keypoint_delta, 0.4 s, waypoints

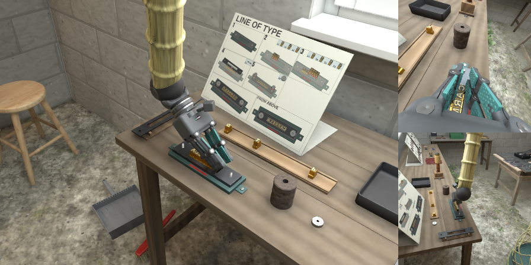R 55 597 668, 58 64 -50, -69 6 -72, 15. Base. Camera 1416, 0 61 79, 100 0 0

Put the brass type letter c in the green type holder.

R503506505484502484504498506 B500500500
